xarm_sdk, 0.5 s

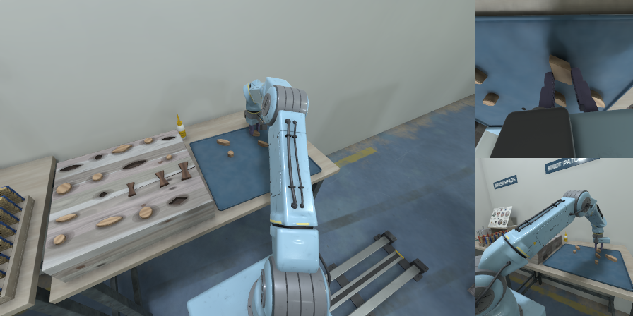R 667 -263 34, 0 0 -100, 17 -99 1, 25. Base. Camera 13 148 628, 63 -32 -71, -45 -89 0
arm.set_servo_cartesian([667.0, -263.2, 33.9, 179.7, 0.0, 9.7])
arm.set_gripper_position(295)
base.move(0.0, 0.0, 0.0)

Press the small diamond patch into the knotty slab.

arm.set_servo_cartesian([643.4, -226.7, 91.0, 179.6, -0.1, 11.6])
arm.set_gripper_position(0)
base.move(0.0, 0.1, 0.0)
